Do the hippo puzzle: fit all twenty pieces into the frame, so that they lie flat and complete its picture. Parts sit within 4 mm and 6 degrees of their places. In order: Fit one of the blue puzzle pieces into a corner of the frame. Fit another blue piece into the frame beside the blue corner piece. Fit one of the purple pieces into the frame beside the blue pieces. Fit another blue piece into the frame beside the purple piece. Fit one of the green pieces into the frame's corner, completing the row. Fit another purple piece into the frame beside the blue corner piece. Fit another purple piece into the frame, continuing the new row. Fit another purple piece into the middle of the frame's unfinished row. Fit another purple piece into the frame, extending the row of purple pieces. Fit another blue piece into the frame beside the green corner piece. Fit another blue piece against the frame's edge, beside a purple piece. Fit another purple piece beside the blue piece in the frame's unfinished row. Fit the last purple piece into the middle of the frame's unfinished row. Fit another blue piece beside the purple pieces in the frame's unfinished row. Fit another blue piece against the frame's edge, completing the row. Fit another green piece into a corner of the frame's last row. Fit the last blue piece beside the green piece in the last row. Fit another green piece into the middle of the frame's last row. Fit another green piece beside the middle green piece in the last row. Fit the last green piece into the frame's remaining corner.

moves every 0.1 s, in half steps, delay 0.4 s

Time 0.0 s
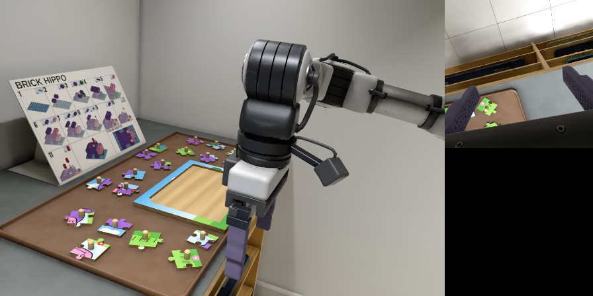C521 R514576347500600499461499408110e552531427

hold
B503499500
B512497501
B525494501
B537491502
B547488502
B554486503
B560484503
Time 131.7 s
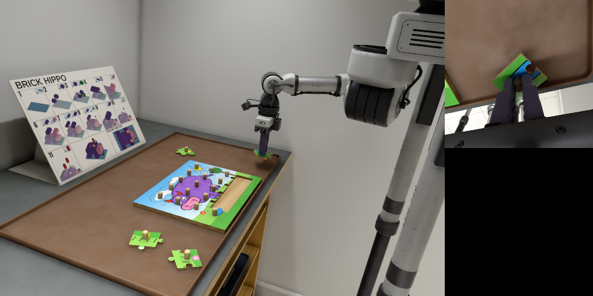C521 R540609526500600501529499596011e629541516

R459500399499402498500
R458500397499404498500
R459500399497404499500e397504522
R457500400498402501500e389504517
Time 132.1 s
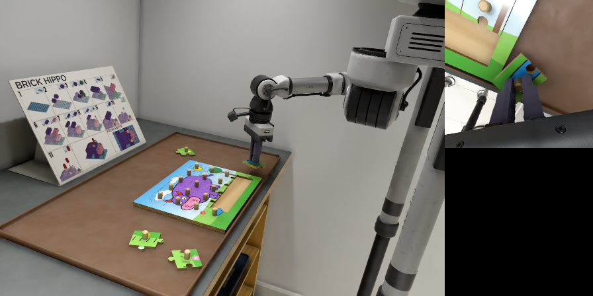C521 R531609504500600501458499591011e618541522

R457500400498402501500e380502509
R459500399499404498500e371502502
R462500404499408498500
R465502414498418501500
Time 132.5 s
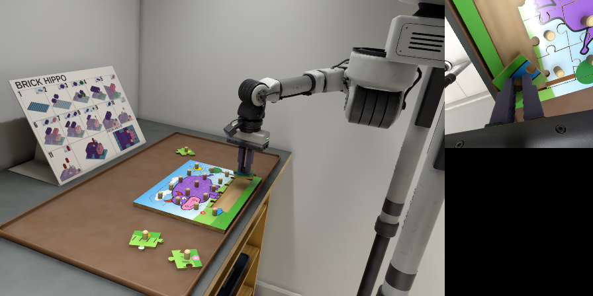C521 R522609482500600501408500539011e598540528

R473502435498438501500
R482506457500458500500
R490522480500478500500
R496536493
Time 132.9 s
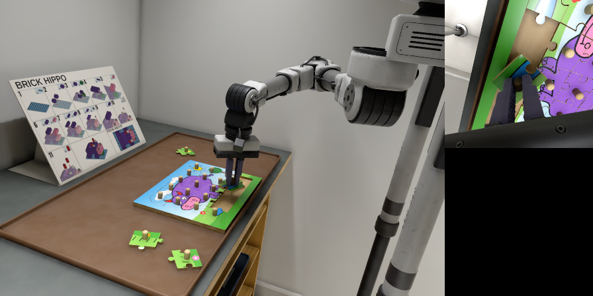C521 R513609461500600501405500469011e571540528

R500528500
hold
hold
hold
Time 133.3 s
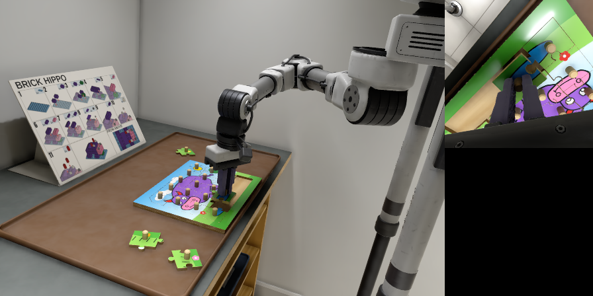C521 R509612451500600501421500439011e557541525

R500500500
hold
R500504500
R500508500
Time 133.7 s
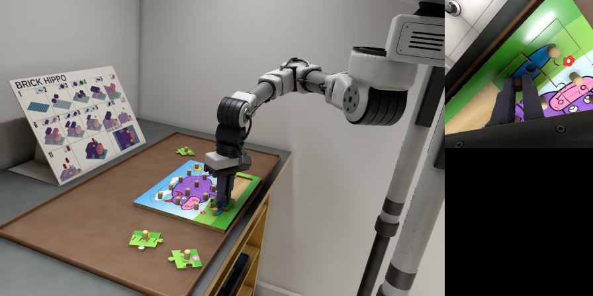C521 R509615451500600500421500439011e557542525

R500512500
R500512500
R500510500
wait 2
R500500500500500500516
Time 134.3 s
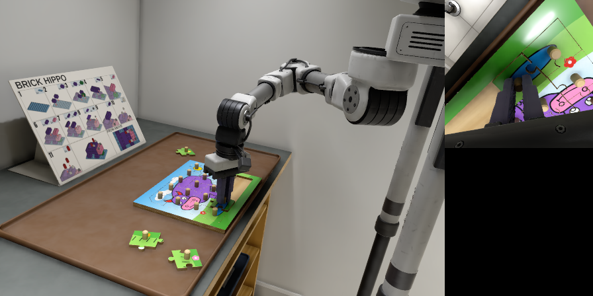C521 R509617451500600500421500439011e557543525

hold
hold
hold
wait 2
R500496500
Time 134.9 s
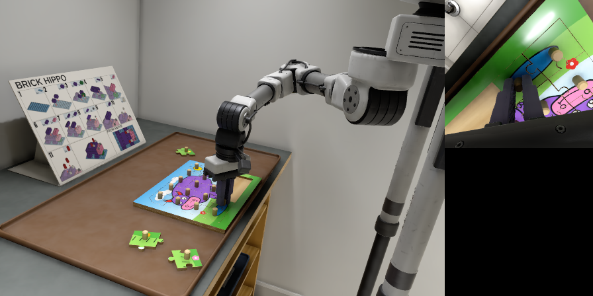C521 R509618451500600500421500439011e557544525

R500476500e503494501
R499456503e505484501
R493462520
R483478542
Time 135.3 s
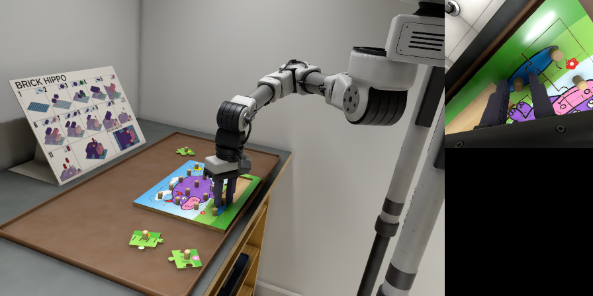C521 R509618451500600500421500439027e557544525

R474492569
R465498590
R462500604
R460500610
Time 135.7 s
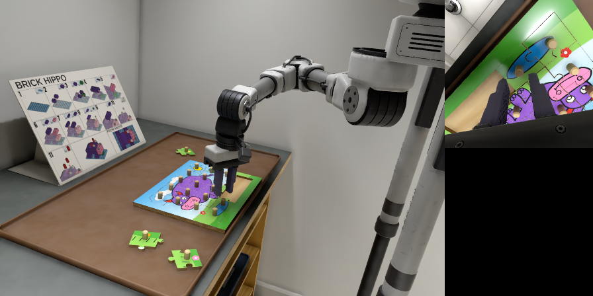C521 R508611454499600500421500439027e559541526

R461500611500498500500
R460500612e525506504
R459500611500500500500
R459500611
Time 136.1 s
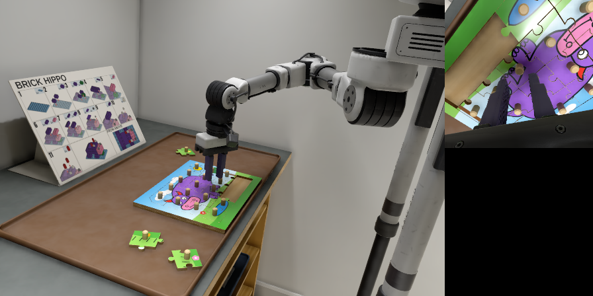C521 R500610473500600500421500439027e569538528

R459500611
R459498611
R458498609
R458498609501498502500
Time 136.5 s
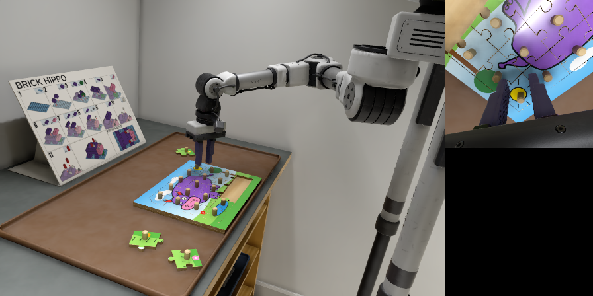C521 R492610497500600499421500438027e575538529

R460500605
R465500593
R472498570
R481498546
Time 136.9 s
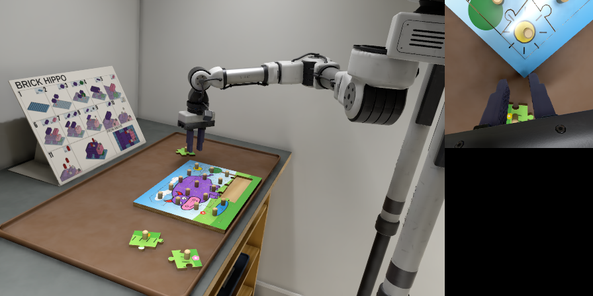C521 R485610518500600499421500438027e573538528

R490500522
hold
hold
hold
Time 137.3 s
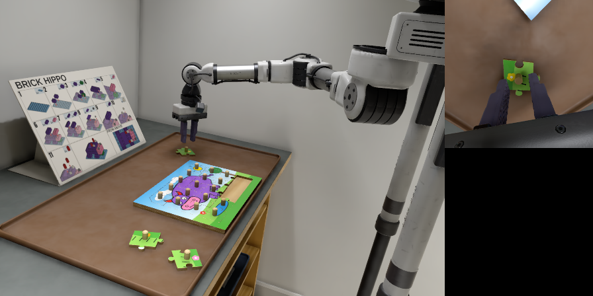C521 R477610540500600499422499438027e566539527

R500524500
R500544500
R499548498
R498538501
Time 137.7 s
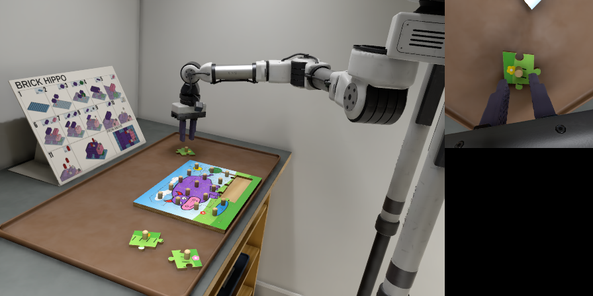C521 R476610541499600500422499438027e564539527

R500522500
hold
hold
R500500500500500500473
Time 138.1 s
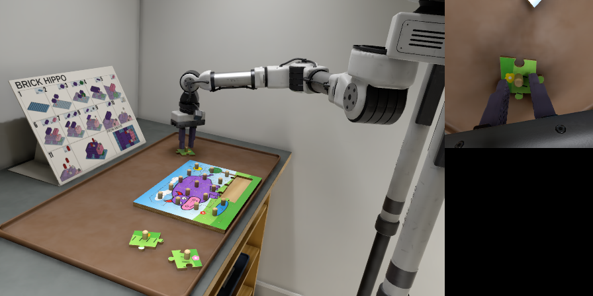C521 R476618541499600500422499438027e564543527

hold
hold
hold
hold
hold
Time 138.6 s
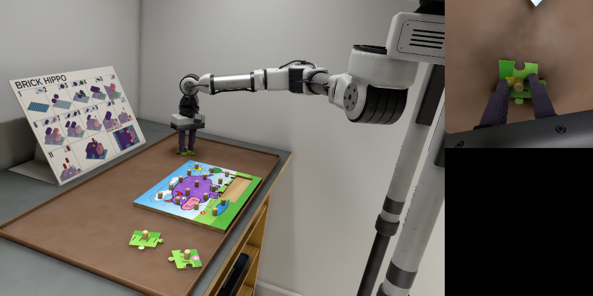C521 R476620541499600500422499438027e563544527

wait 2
R500474500
R502448496
R511446479500506500500
R521462457499512498500
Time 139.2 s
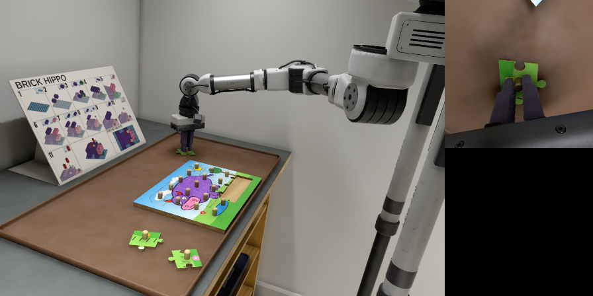C521 R476620541499600500422499438011e563544527

R534480431500520500500
R545494411500528500500
R552500399500532500500
R553502394499532498500
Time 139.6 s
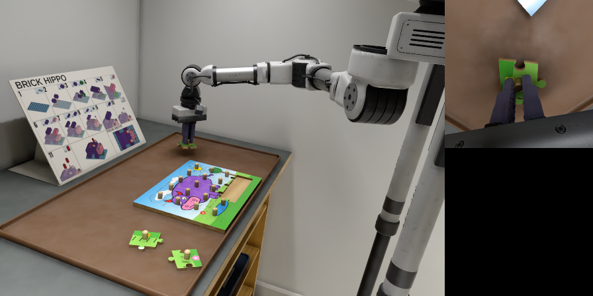C521 R477612539499600500421499439011e565540527

R556502390499532498500e534504503
R556502390497534499500e529502501
R555502388498534501500e522500501
R553502389500534500500e513502502
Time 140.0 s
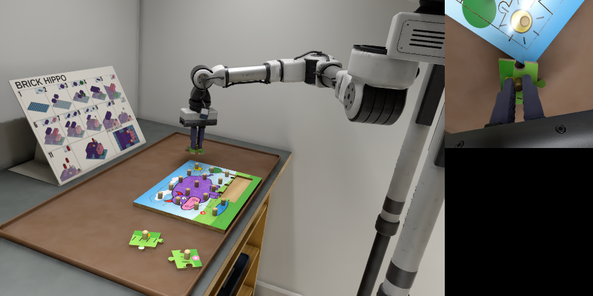C521 R487609519499600501410500457011e574537528

R553502389499532498500
R554502391499532498500
R551500398500532500500
R547502407500530500500
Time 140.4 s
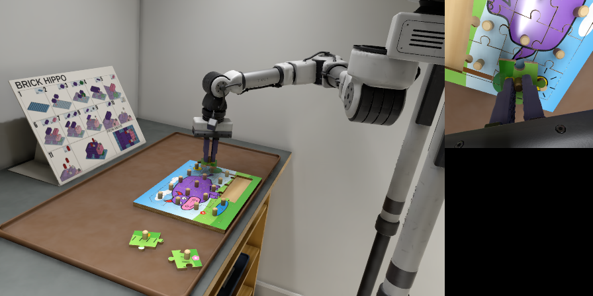C521 R499609495499600501402499481011e580536529

R535504430499522498500
R522508454497514499500
R510524478
R505536492500502500500e495526499
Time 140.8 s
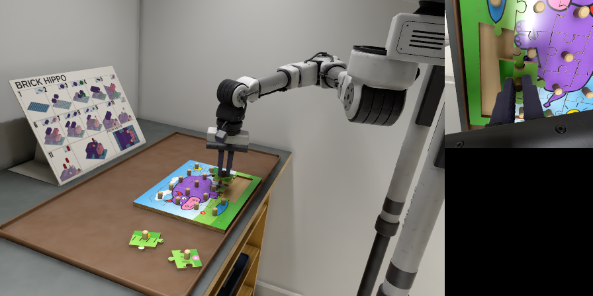C521 R509609472499600501400499504011e579537529

R500526500
hold
hold
R500500500
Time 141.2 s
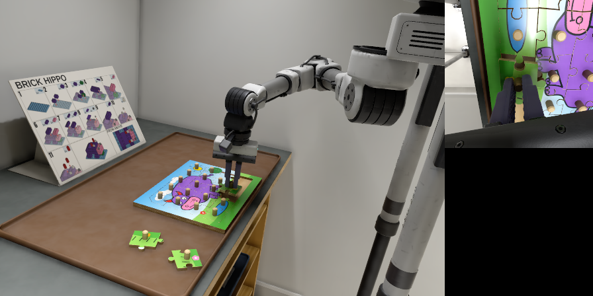C521 R514612464500600500401500513011e575539529

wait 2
R500502500
R500506500
R500510500
R500512500
R500510500
